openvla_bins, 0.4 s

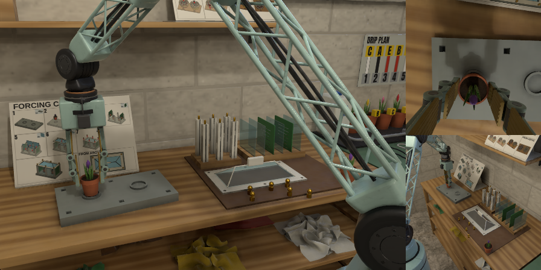R -345 124 1053, -1 95 32, 94 -10 33, 56. Camera 550, 1 -95 -32

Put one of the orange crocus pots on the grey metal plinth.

128 134 130 128 128 128 67
